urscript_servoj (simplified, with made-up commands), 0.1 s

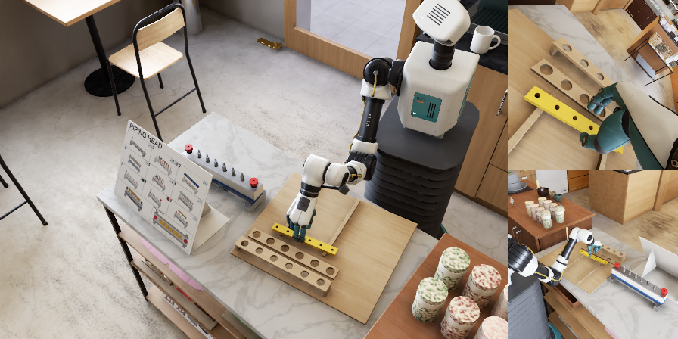R joints 35 -5 104 -5 -96 -2, 571 -204 862, 0 0 -100, 100 0 0, 40, tips 15 19 125, 24 74 125, 7 74 126, -10 40 66, -21 39 60. Torso joints 264. Base. Camera 1431 194 2160, -57 -38 -73, -50 86 -6
servoj([0.6081, -0.0913, 1.8101, -0.0933, -1.6692, -0.0271])
rq_move(148)
set_thumb([0.015, 0.019, 0.125])
set_index([0.024, 0.074, 0.125])
set_middle([0.007, 0.074, 0.126])
set_ring([-0.010, 0.040, 0.066])
set_little([-0.021, 0.039, 0.060])
set_torso([0.264])
set_base([0.000, 0.000, 0.0000])

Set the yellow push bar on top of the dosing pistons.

servoj([0.6102, -0.0875, 1.8031, -0.0894, -1.6643, -0.0247])
